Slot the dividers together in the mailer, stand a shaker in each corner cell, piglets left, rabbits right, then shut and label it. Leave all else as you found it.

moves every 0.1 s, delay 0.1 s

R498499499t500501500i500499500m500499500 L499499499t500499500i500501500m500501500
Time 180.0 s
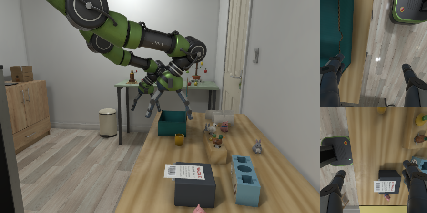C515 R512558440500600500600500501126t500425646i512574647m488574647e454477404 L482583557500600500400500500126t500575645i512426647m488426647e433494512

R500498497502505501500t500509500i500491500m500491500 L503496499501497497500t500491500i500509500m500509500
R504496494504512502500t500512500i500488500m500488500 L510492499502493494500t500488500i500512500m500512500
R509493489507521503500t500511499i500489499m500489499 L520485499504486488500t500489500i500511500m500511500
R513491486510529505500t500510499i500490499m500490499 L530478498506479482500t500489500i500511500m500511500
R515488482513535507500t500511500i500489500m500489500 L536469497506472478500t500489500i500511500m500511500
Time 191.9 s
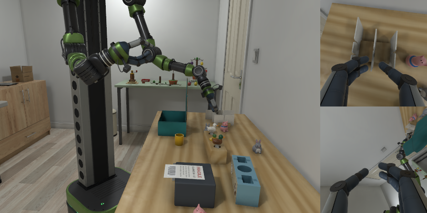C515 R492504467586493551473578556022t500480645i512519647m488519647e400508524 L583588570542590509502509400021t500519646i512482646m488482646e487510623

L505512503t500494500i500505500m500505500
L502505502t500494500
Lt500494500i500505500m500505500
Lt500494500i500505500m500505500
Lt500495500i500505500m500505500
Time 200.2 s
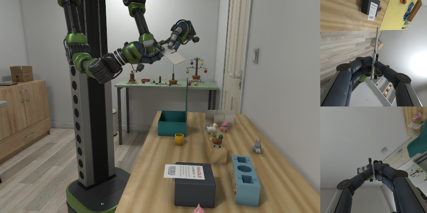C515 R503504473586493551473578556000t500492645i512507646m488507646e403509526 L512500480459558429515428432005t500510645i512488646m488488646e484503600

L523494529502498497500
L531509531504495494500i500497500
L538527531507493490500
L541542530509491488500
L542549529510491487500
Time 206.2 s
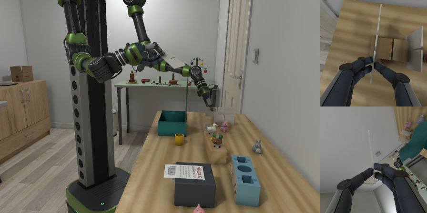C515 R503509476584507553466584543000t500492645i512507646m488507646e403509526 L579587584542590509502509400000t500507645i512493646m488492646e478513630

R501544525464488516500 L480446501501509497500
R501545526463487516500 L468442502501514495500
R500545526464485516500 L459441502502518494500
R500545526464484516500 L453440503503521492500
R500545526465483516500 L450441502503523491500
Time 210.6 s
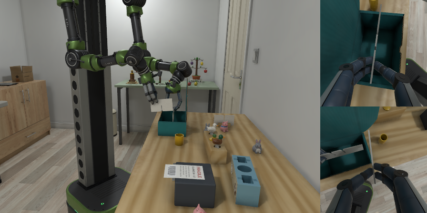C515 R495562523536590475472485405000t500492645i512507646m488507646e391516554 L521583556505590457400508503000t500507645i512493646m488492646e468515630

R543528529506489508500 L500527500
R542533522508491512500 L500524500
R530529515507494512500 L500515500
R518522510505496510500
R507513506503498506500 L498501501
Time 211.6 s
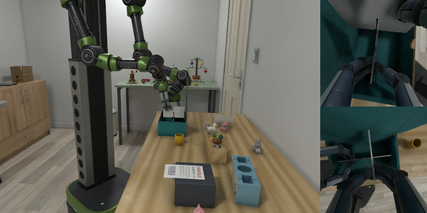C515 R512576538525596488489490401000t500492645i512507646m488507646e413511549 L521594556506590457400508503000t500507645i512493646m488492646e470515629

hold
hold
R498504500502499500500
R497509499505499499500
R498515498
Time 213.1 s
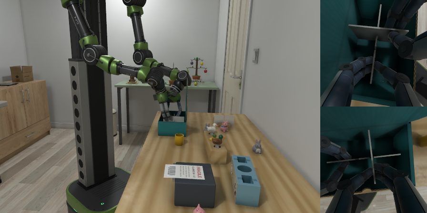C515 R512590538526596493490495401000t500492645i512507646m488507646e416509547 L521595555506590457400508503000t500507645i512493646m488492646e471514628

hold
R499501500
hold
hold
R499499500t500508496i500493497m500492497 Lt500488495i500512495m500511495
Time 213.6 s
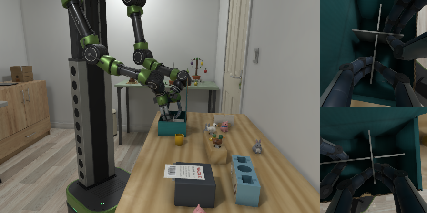C515 R512593538526596492490495401000t500492645i512507646m488507646e418509547 L521595556506590457400508503000t500507645i512493646m488492646e471514628

R499498500t500503499i500498499m500497499 L499498500t500496498i500504498m500504498
Rt500499500i500501500m500501500 Lt500501500i500499500m500499500
Rt500498500i500502500m500502500 Lt500502500i500498500m500498500
Rt500497500i500503500m500503500 Lt500503500i500497500m500497500
R499497500t500496500i500504500m500504500 L499497501t500504500i500496500m500496500
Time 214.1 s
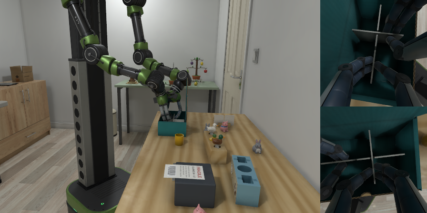C515 R512593538526596492490495401002t500490645i512509647m488509647e417509547 L521594555505590457400508503002t500509645i512491647m488490646e471514628

R499488500t500495500i500506500m500506500 L499488501t500506500i500495500m500495500
R498477500i500504500 L499477502
R497465497503503500500t500494500i500507500m500507500 L498466506500497500500t500507500i500493500m500494500
R495457492507506499500i500505500 L495459514500494500500i500495500
R492453483515513497500 L492457529501488501500
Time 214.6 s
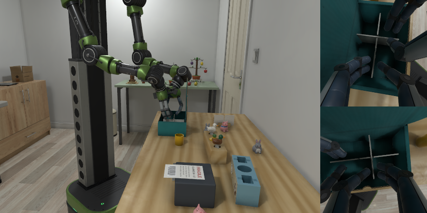C515 R512585537526596494488497401017t500483645i512516646m488517647e415510548 L521587557506590457400508502017t500518645i512484646m488484646e469515630

R488454475523519496500 L492459543502482501500
R485454468528523494500t500499500 L497466556505475502500i500499500
R484454465531524493500 L505474562506469504500
R482454464531524492500 L519482563508466505500
R482454464532524492500 L533488559508465506500
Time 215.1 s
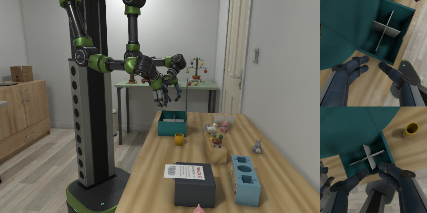C515 R507566527534592519462532413021t500480645i512519647m488519647e407512544 L521572577516593466405505471022t500520645i512481647m488481646e454516641

R481453464532524491500 L547491551508467506500
R480452464533523491500 L557491543508470506500
R479452464533522490500 L564489533509473505500
R478452464533522489500 L567487522510474505500
R477452464533521488500 L568484505511473504500
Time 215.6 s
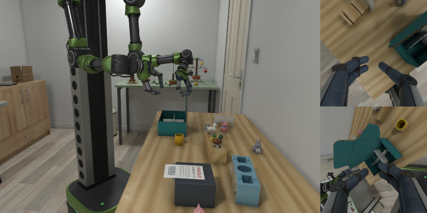C515 R500545512555571543446570454022t500480645i512519647m488519647e399513541 L542568596518597485426503432022t500520645i512481647m488481646e459516639

R476451463534520488500 L566483488512472503500
R475451463534519487500 L559481469510472501500
R475451463535518486500 L550479455508474499500
R475451462535517485500 L541476446504475498500
R474451463535515484500 L536475441501477497500
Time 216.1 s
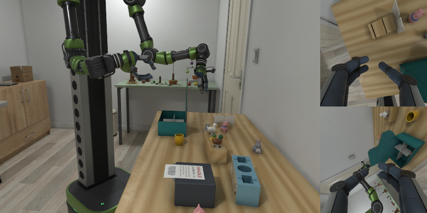C515 R491524496578535551454589509022t500480645i512519647m488519647e393514542 L568561588516598506458513410022t500520645i512481647m488481646e483512631

R474451463535514484500 L532474439499477496500
R474452463534512483500 L529473439497478496500
R476455466532510483500 L525474441495479496500
R478460470528508484500 L522475447494482496500
R483469477522506488500 L517479458494486496500
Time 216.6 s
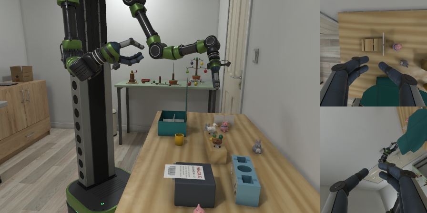C515 R481503480590492542480579558022t500480645i512519647m488519647e389515544 L582550563518598510489512401022t500520645i512481647m488481646e497504618

R487477483516504491500 L512484469495491497500
R492486491 L506490483496495498500
R495493497504501497500
R498498500
hold
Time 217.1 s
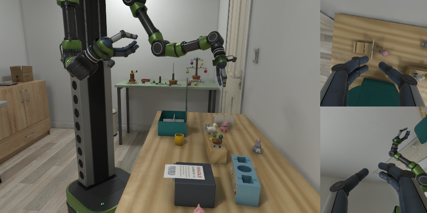C515 R477495474590476535490569572022t500480645i512519647m488519647e388515546 L586545552520598506501506400022t500520645i512481647m488481646e501500612

L500499501500500500500
hold
hold
R499501501 L499501501
R499506501e501507498 L499506501e501506499
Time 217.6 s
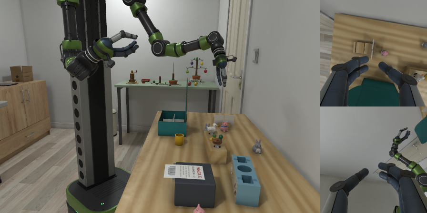C515 R477495474590475535491569572022t500480645i512519647m488519647e388515546 L586545552520598506501506400022t500520645i512481647m488481646e502500612

R499514501e501515498 L499514501e501514499
R499522501e501523498 L499523501e501522499
R499529501e501526498 L499529501e501526499
R499532501e501527498 L499532501e500527499
R499530501e501527498 L499530501e501527499
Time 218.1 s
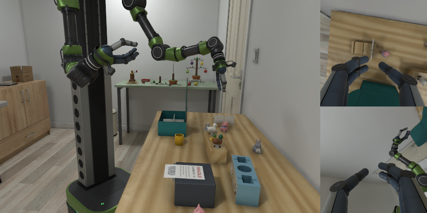C515 R477503474590475535491569572022t500480645i512519647m488519647e388521546 L586553552520598506501506400022t500520645i512481647m488481646e501506612

R499528501e501527498 L499528501e501526499
R499526501e501527498 L499526501e501526499
R499526501e501527498 L499526501e501526499
R499526501e501527498 L499526500e501526499
R500526501e501527498 L499525500e501526499
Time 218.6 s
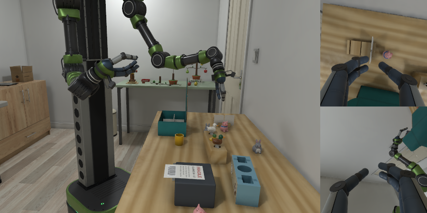C515 R477516474590475535491569572022t500480645i512519647m488519647e388533546 L586566552520598506501506400022t500520645i512481647m488481646e501518612

R500526501e501527498 L499525500e501526499
R499523501e501527498 L499522501e502526499
R499516501e501524499 L499516501e502522499
hold
R499502501
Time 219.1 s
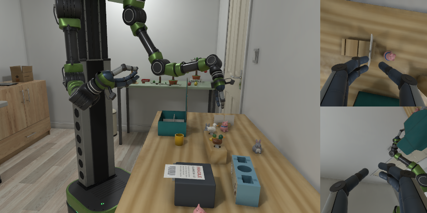C515 R477525474590475535491569572022t500480645i512519647m488519647e388544546 L586575552520598506501506400022t500520645i512481647m488481646e501529612

hold
hold
hold
L496508505501500501500
L493515508502500502500
L493523511503500502500
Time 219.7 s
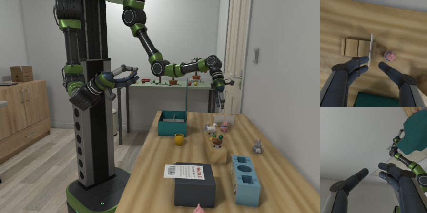C515 R477526474590475535491569572022t500480645i512519647m488519647e388546546 L585577553519598507501507400022t500520645i512481647m488481646e501531612

L495527510
L499529508502500501500
L501530506t500497500i500504500m500504500
L503527504t500496500i500505500
L503523503t500496500i500505500m500505500
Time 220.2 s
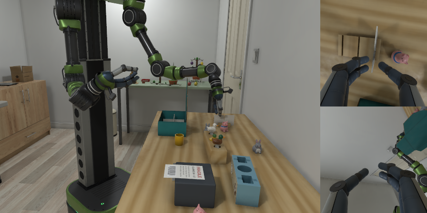C515 R477525474590475535491569572022t500480645i512519647m488519647e388546546 L585588556517598510501510401019t500518645i512483647m488483646e500532613

L502514502t500496500i500505500m500505500
Lt500496500i500505500m500505500
Lt500496500i500505500m500505500
Lt500496500i500505500m500505500
Lt500496500i500505500m500505500
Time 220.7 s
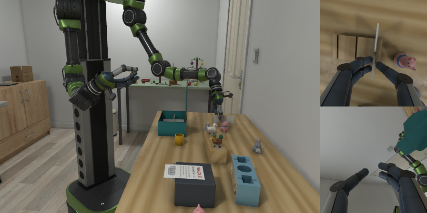C515 R477525474590475535491569572022t500480645i512519647m488519647e388546546 L585593557517598510501510401005t500512645i512490647m488490647e501531613

Lt500496500i500505500m500505500
Lt500499500i500501500m500501500
Lt500493497i500505497m500505497
Lt500486493i500510495m500510495
Lt500482490i500514493m500514493
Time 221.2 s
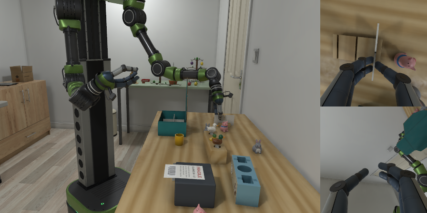C515 R477526474590475535491569572022t500480645i512519647m488519647e388546546 L585593557517598510501510401000t500509645i512493646m488493646e501531613

L499495501
L499488501i500514493m500514493
L499478500t500484492
L499470500
L497462497499500501500
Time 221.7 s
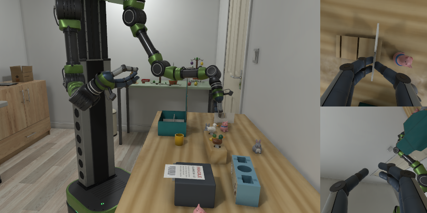C515 R477526474590475535491569572022t500480645i512519647m488519647e388546546 L585589557517598510501510400000t500508644i512494646m488494646e501531613

L494455492497500502500
L487453481494501504500
L478455467490501507500
L471459456487502510500
L467461451485502511500
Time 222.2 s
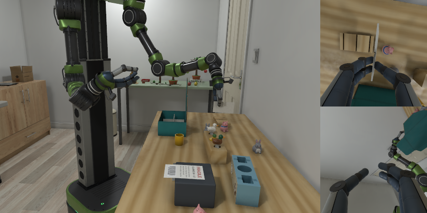C515 R477526474590475535491569572022t500480645i512519647m488519647e388546546 L581571549512599502499502400000t500508644i512494646m488494646e501531612

L464462449484503512500
L463462450484503512500
L463462450484503512500
L463462451484503512500
L461463452485503513500
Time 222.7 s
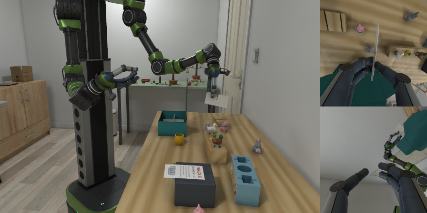C515 R477526474590475535491569572022t500480645i512519647m488519647e388546546 L566555527496598479497479402000t500508644i512494646m488494646e502528606

L458464453485504513500
L455465455486505513500
L452468457487505513500
L448469461488506514500
L444471464490507514500
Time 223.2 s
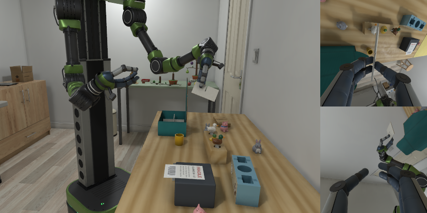C515 R477526474590475535491569572022t500480645i512519647m488519647e388546546 L547541506476589461497459409000t500508644i512494646m488494646e501526600

L441471468491508514500
L439472471492509514500
L438472474492510514500
L438472475493510514500
L439472477494510513500
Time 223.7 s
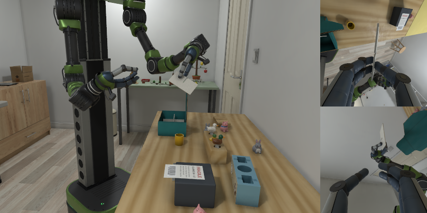C515 R477526474590475535491569572022t500480645i512519647m488519647e388546546 L522529492454577455495447415000t500508644i512494646m488494646e496526595

L442473479494509513500
L450477483495508511500
L462483488496506509500
L475489493
L487494497499502503500
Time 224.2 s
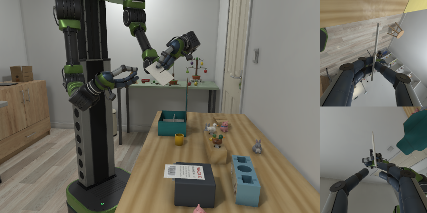C515 R477526474590475535491569572022t500480645i512519647m488519647e388546546 L500519484438565456495441420000t500508644i512494646m488494646e491525589

hold
L498498501
hold
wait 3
L500500503
hold
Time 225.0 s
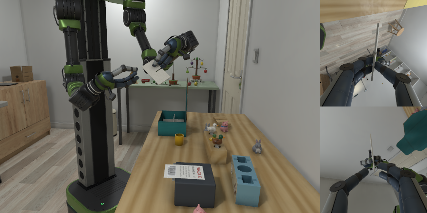C515 R477526474590475535491569572022t500480645i512519647m488519647e388546546 L498518483436564457495440420000t500508644i512494646m488494646e490525589

hold
hold
hold
R507497504499499500500
R514495507
R521493510499499501500
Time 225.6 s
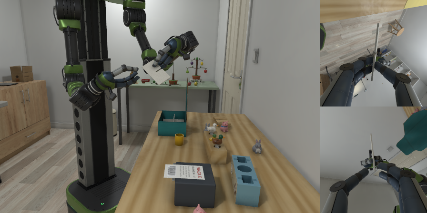C515 R478525475590476536490569572022t500480645i512519647m488519647e388546546 L498518483436564457495440420000t500508644i512494646m488494646e490525589

R524493511t500503500i500496500m500496500
R523493511t500504500i500495500m500495500
R520494509i500495500m500495500
R513495507t500504500i500495500m500495500
Rt500504500i500495500m500495500
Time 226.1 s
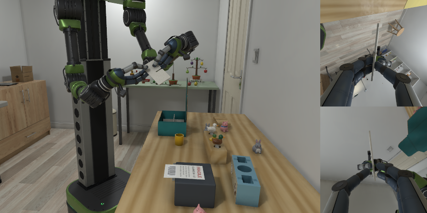C515 R487523478590477536489569571013t500484645i512514647m488514647e390546545 L498518483436564457495440420000t500508644i512494646m488494646e490525589

Rt500504500i500495500m500495500
Rt500504501i500495500m500495500
Rt500504501i500495500m500495500
Rt500505500i500495500m500495500
Rt500506500i500499500 L500499501t500485493i500515493m500515493
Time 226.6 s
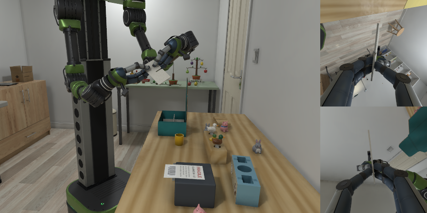C515 R488523479590477536489569571001t500489646i512508647m488508647e390546545 L498518483436564457495440420000t500508644i512494646m488494646e490525589

Rt500505497i500496498m500496498
Rt500509495i500492496m500492496
Rt500512493i500489494m500489494
Ri500490495m500490495
Rt500512494
Ri500490496
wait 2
L500498502t500492497i500507497m500507497
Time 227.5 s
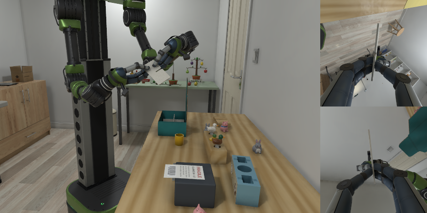C515 R488523479590477536489569571000t500491645i512506646m488506646e390546545 L498518483436564457495440420000t500508644i512494646m488494646e490525589

Lt500499500i500501500m500501500
L501498502t500501500i500499500m500499500
L502498503t500502500i500497500m500497500
L507492506t500503499i500496499m500496499
R500500503 L514487511t500499499i500501499m500501499
